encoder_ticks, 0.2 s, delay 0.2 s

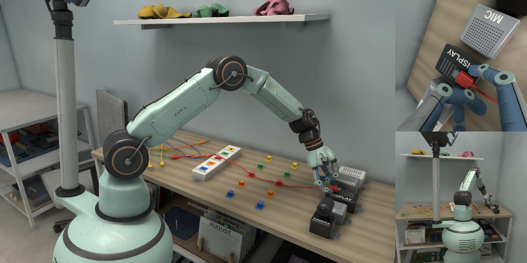R joints 33 44 77 -38 41 -94, 464 -465 63, -5 -54 -84, 1 84 -54, 36, tips 0 28 102, 24 9 146, -23 7 145. Torso joints 228. Base. Camera -478 -604 622, 73 57 -37, 60 -80 -3
2426,2554,2930,1617,2510,983,36,0,28,102,24,9,146,-23,7,145,228,0,0,2048

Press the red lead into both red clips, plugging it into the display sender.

2426,2558,2927,1618,2511,982,30,0,28,102,12,14,147,-13,19,149,228,0,0,2048
